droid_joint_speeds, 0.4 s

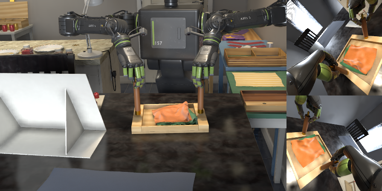R joints 98 35 -91 102 81 -58 28, 511 -38 1064, 1 1 -100, 73 69 1, 14, tips 15 34 124, 24 63 125, 6 63 125, -10 40 58, -21 40 53. L joints 113 59 -107 124 72 -63 55, 459 193 1060, 0 1 -100, -97 26 0, 13, tips 17 -32 124, 24 -60 125, 6 -61 125, -10 -40 60, -21 -40 55. Torso joints 447. Base. Camera 1693 336 1482, -90 -26 -35, -27 96 -4

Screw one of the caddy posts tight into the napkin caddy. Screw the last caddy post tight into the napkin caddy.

[0.19, -0.33, -0.19, 0.13, -0.57, -0.76, 1.93, 1.00, -0.002, -0.009, 0.003, 0.000, 0.000, 0.000, 0.001, 0.006, 0.002, -0.002, 0.004, -0.005, -0.001, 0.001, -0.003, -0.23, 0.09, 0.19, -0.50, 1.25, 0.33, -2.46, 1.00, -0.005, 0.015, 0.006, 0.002, -0.006, 0.004, 0.001, -0.007, 0.004, 0.000, -0.001, -0.004, -0.001, -0.003, -0.006, 0.000, 0.000, 0.000, 0.000]
